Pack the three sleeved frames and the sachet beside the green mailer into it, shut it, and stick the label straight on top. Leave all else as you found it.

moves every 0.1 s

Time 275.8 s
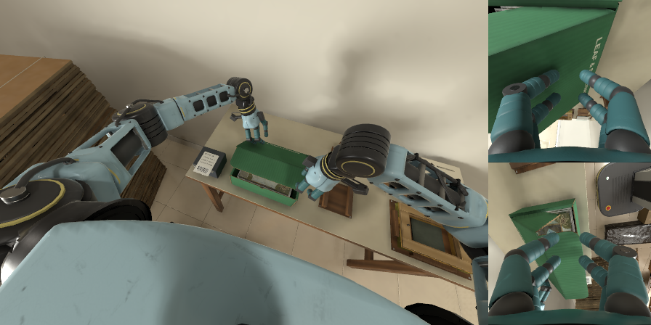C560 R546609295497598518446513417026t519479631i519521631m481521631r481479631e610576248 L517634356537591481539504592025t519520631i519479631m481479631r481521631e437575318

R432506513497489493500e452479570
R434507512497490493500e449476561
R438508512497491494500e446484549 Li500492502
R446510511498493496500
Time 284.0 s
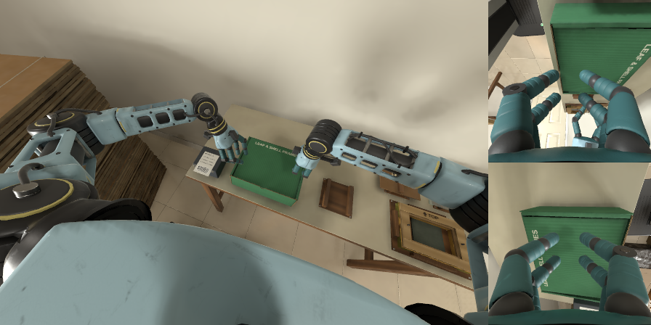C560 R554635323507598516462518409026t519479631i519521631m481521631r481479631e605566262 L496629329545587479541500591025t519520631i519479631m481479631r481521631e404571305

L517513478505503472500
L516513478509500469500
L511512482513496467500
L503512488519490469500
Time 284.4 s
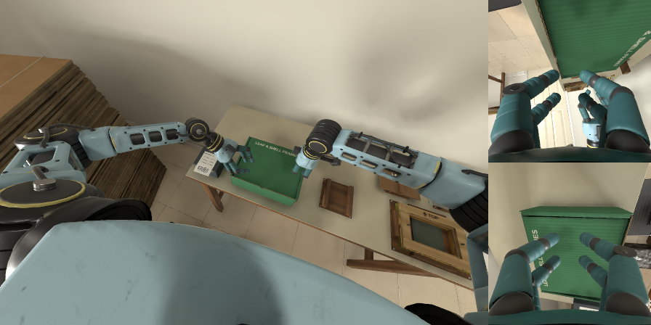C560 R554635323507598516462518409026t519479631i519521631m481521631r481479631e605566262 L502633322571568485539479589025t519520631i519479631m481479631r481521631e397574297

L491512496524484474500
L476514502528478483500
L460516506530474493500e477488470
L445519507531471504500e479483473
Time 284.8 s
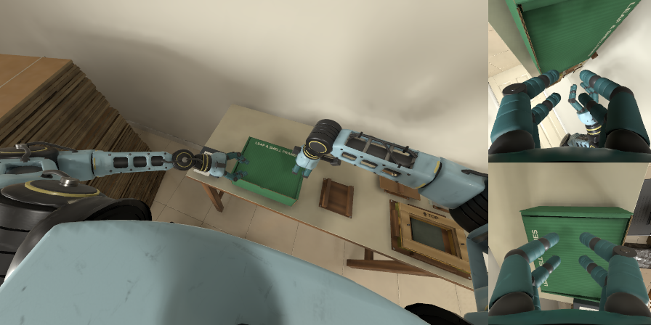C560 R554635323507598516462518409026t519479631i519521631m481521631r481479631e605566262 L497637323585548520511446583025t519520631i519479631m481480631r481521631e389573286

L433521505530471514500e482481477
L424522500527472523500e485481480
L422521495523476528500
L425516490518480531500
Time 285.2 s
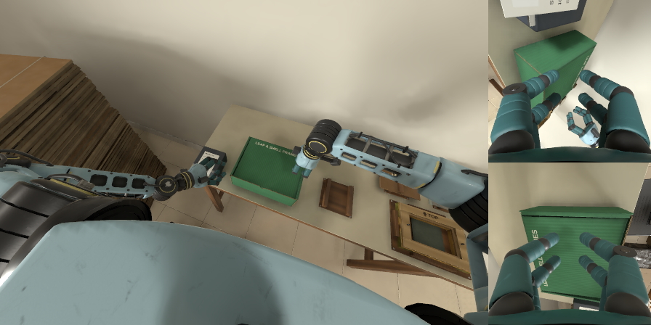C560 R554635323507598516462518409026t519479631i519521631m481521631r481479631e605566262 L472645326562550561502422563025t519520631i519479631m481480631r481521631e383566279

L433512488514484530500
L445507488510488526500
L461504490506492519500
L478501493503495512500
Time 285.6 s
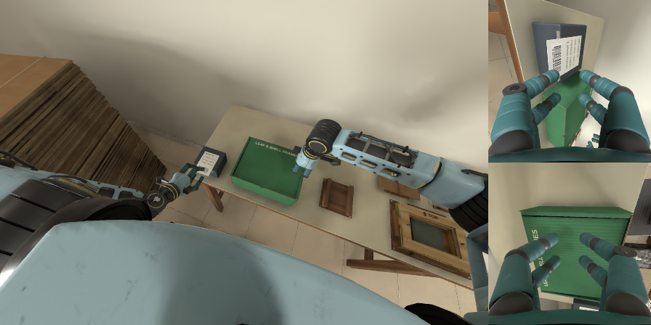C560 R554635323507598516462518409026t519479631i519521631m481521631r481479631e605566263 L451648323535555575518417553025t519520631i519479631m481480631r481521631e381561278

L491500496
hold
hold
hold
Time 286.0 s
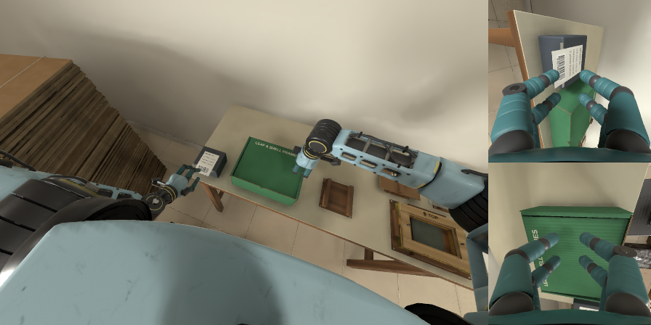C560 R554635323507598516462518409026t519479631i519521631m481521631r481479631e605566262 L449648322531556577521417552025t519520631i519479631m481480631r481521631e381560278

Rt500511500i500490500m500490500r500511500 L501512500503500499500
Rt500504499i500495499m500495499r500506499 L502525502506500498500e504532488
Rt500512496i500482494m500482494r500519493 L503534504508500497500e507542485
Rt500504500i500496500m500496500r500505500 L503534506508499497500
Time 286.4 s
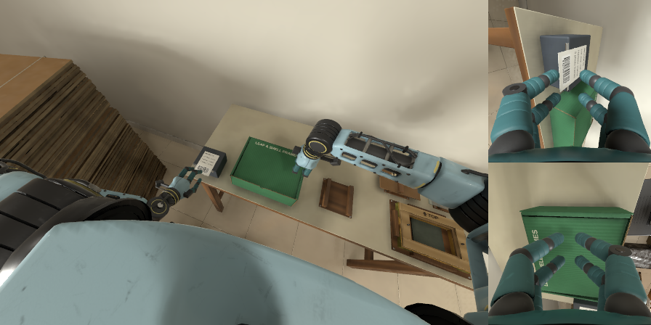C560 R554635323507598516462518409010t519486630i519513629m481513630r481488630e605566262 L449655323532552580519414548025t519520631i519479631m481480631r481521631e382569275

Rt500502501 L504525510
Rr500496503 L506516514
Rt500508497i500487495m500487495r500512495 L507507516
Rt500501501i500500501m500499501r500500501 L507502514500500500500
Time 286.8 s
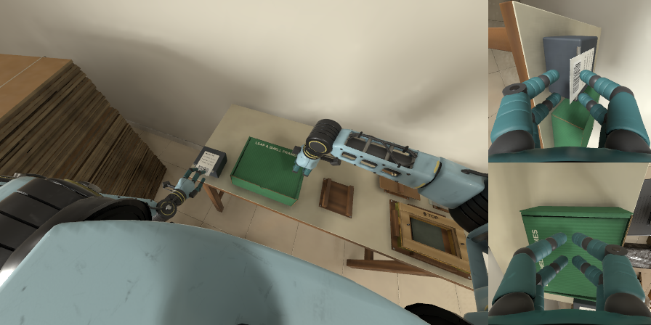C560 R554635323507598516462518409002t519490630i519509630m481509630r481492630e605566263 L451662328532547582517412544025t519520631i519479631m481480631r481521631e385578273

Rt500506498i500492497m500492497r500509496 L505500509
Rt500498502i500505503m500504502r500496502
Rt500498501i500504502
hold
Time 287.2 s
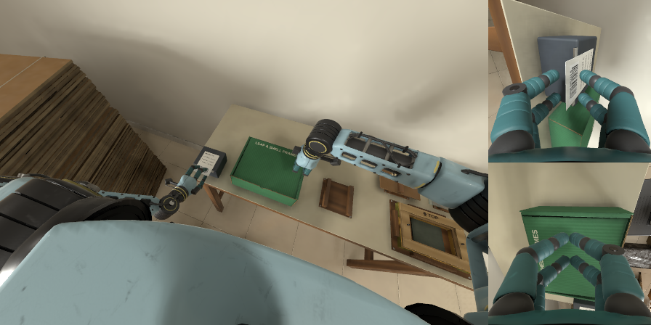C560 R554635323507598516462518409000t519492631i519507630m481508630r481493630e605566262 L452662330532547582517412544025t519520631i519479631m481480631r481521631e386579273

hold
Rr500499500 Lt500495500i500505500m500505500r500495500
hold
Lt500495500i500505500m500505500r500495500
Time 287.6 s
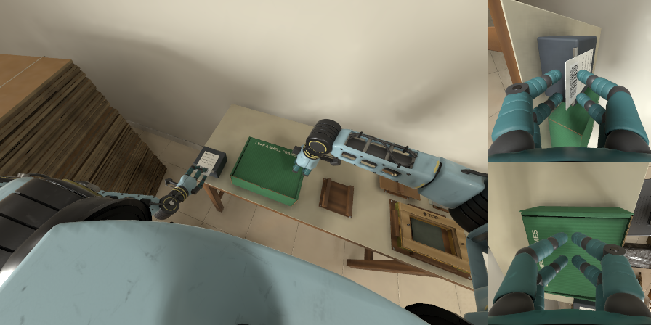C560 R554635323507598516462518409004t519490631i519510631m481510631r481490631e605566262 L452662330532547582517412544019t519517631i519482631m481483631r481518631e386578273

Lt500495500i500505500m500505500r500495500
Lt500495500i500505500m500505500r500495500
Lt500495500i500505500m500505500r500495500
Lt500494500i500505500m500505500r500495500
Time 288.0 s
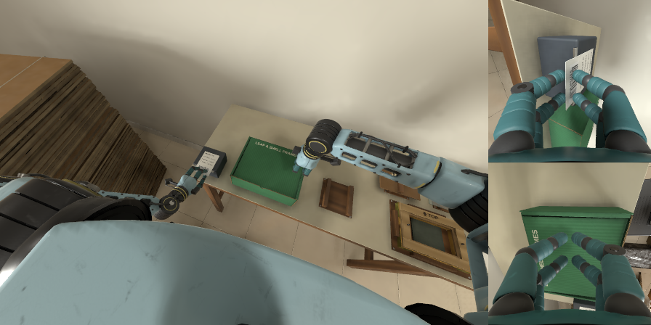C560 R554635323507598516462518409004t519490631i519510631m481510631r481490631e605566262 L452662330532547582517412544006t519510631i519488631m481489631r481512631e386578273

Lt500495500i500505500m500505500r500495500
Lt500495500i500505500m500505500r500495500
Lt500499500i500505500m500505500r500494500
Lt500498499i500502499m500502499r500497499
